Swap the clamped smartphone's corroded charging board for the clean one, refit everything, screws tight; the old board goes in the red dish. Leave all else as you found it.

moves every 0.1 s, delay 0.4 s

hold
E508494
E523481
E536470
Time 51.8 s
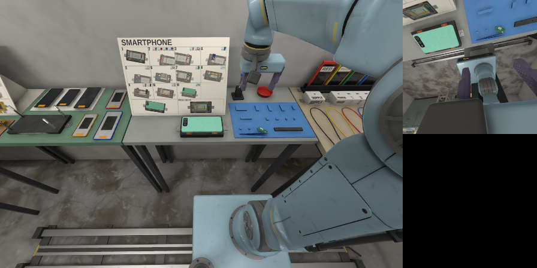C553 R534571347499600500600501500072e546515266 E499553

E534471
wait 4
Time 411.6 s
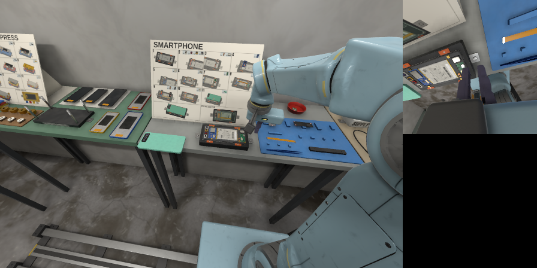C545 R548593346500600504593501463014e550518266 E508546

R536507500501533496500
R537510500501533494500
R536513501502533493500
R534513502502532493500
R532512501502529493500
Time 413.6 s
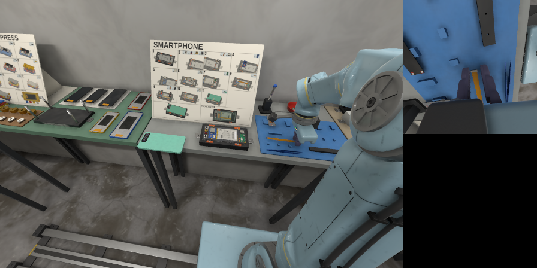C545 R589605345517598497482500402019e554520277 E508546

R500501500499500501482
R500501501
R500501501500500500500
hold
hold
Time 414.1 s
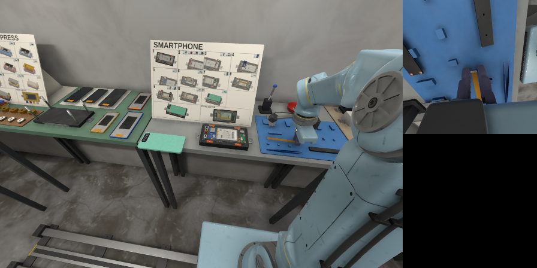C545 R589605344517598497482500402012e554520277 E508546

hold
R500492500
R497482500
R483475500
R466476500500499500500
R451486499
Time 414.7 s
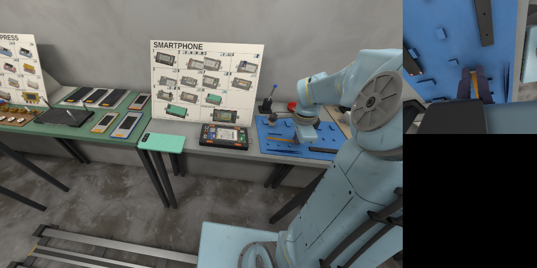C545 R589604344517599497481500402011e554520277 E508546

R443495499500498500500
R439499500
R440500499500499500500
R441500499500498500500
R448501499500498501500
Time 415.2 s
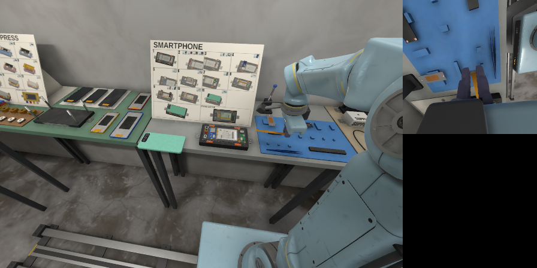C545 R572595344517599497483500402011e552519270 E508546

R463507500
R480513500
R493510500
hold
hold
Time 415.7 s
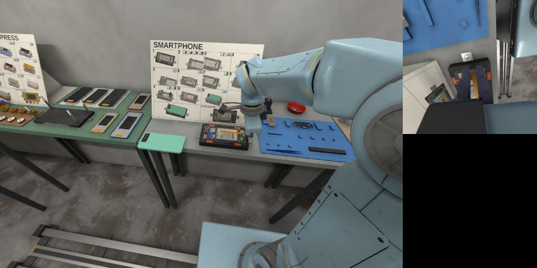C545 R542595344517598497486500401011e548519269 E508546

hold
R500501501500499500500
R500502501500499499500
R500502500
R500502499
hold
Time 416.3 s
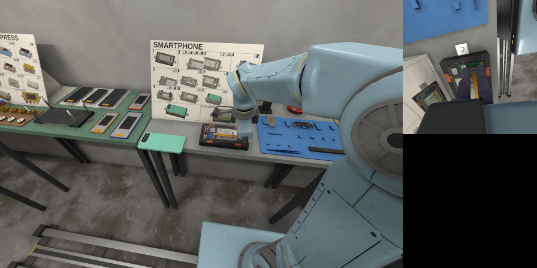C545 R538598344517599497486500401011e546519271 E508546

R500501500
R500501500
R500502500
hold
hold
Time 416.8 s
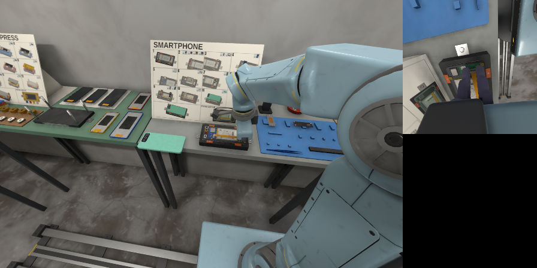C545 R538599344518598498487500401011e546519271 E508546

hold
R500501500500500500510
R500501500500500500506
hold
hold
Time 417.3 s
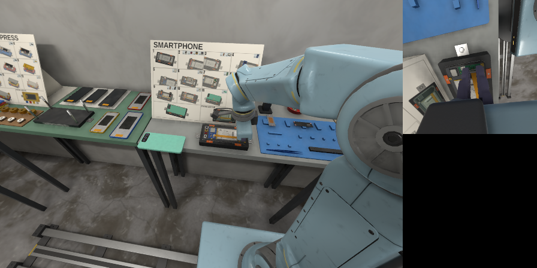C545 R538600344517598498487500401011e546519271 E508546

R499496501
R497490501500500501500
R488490500501500505500
R473496499502500510500
R468502498502500512500
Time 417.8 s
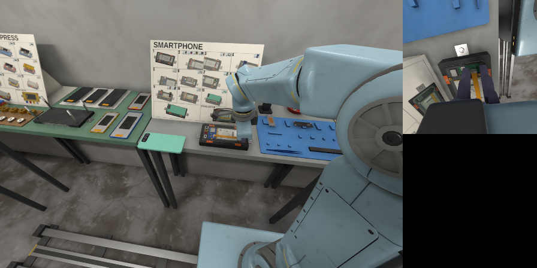C545 R538599344517598497487500401017e546519271 E508546

R474507498501501510500
R484509498501501506500
R494508499
R499506499
R500508500
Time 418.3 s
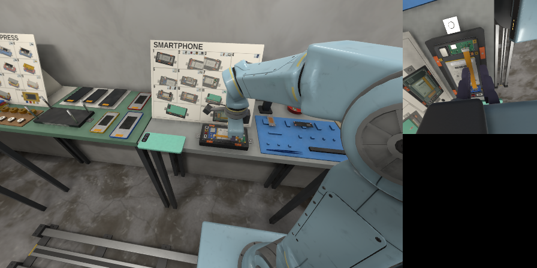C545 R526598343502600500486500401017e546519270 E508546

R500508500
hold
hold
R500498500
R502488500499498500500
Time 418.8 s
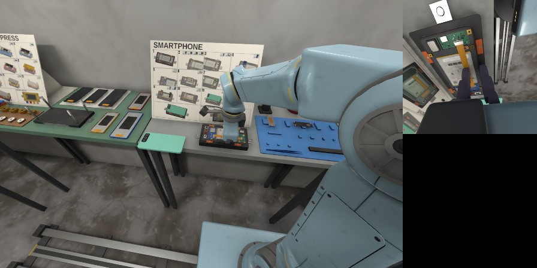C545 R525600343500600501486501401017e546519270 E508546

R511481500499489500500
R521482500499479500500
R527489501500473500500
R531496501500469500500
R533499501500467500500
R533500500500467500500
R531500500500467500500
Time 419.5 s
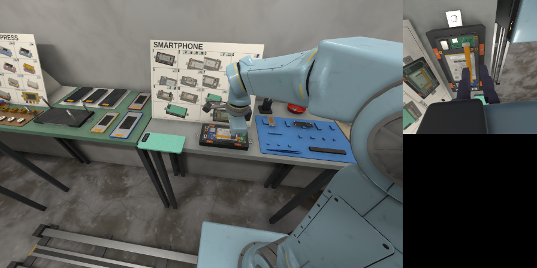C545 R529594343500600500502500400017e547519267 E508546

R532500501499467499500
R532499501500467499500
R532500504500467500516
R532504515500467500500
R530508529499470500500
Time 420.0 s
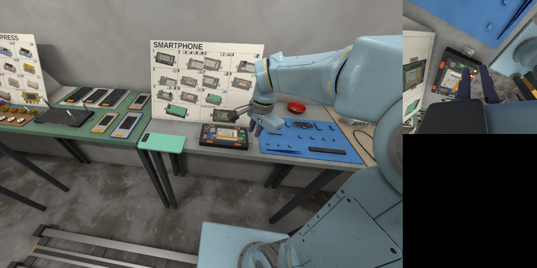C545 R548593343499600500564501423017e550518265 E508546

R524511540500477500500e496509545
R517513545500484500500
R509511538500490499500
R507508526501494500500
R502503512501497500500
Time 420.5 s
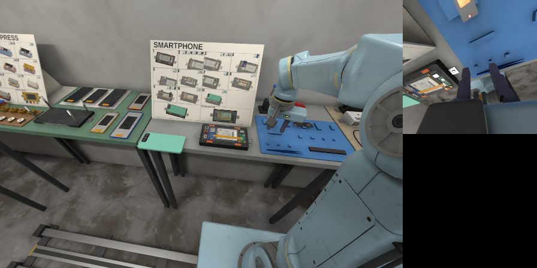C545 R564594350500600500595500468033e552519274 E508546

hold
hold
R500500500
hold
R500505500
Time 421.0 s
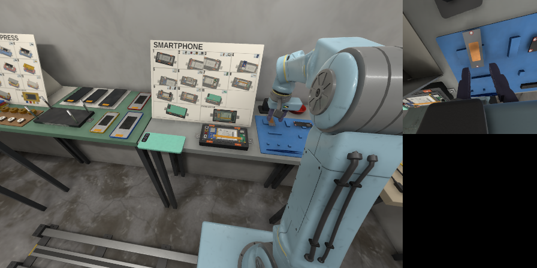C545 R570599367500600500599500486033e551525291 E508546

R500510500501500500500
R500512500
R501511500
hold
R501502500
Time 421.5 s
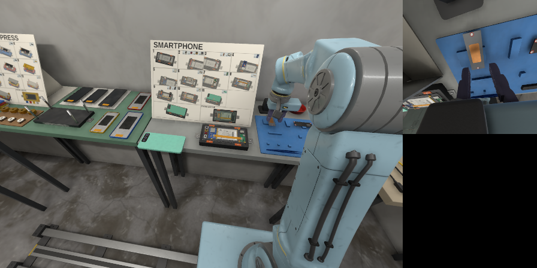C545 R570601367500600501599500486033e551525292 E508546

R501501500500500500491
hold
hold
hold
hold
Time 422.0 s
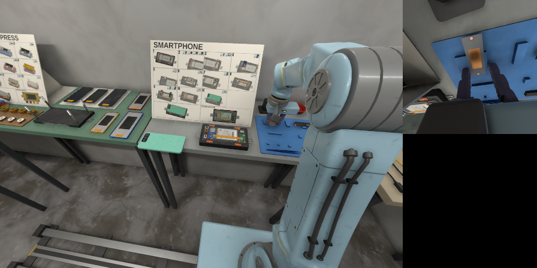C545 R570604367500600501599500486031e551525293 E508546

hold
R500491500
R500481497
R496475483
R490476468
R480483456
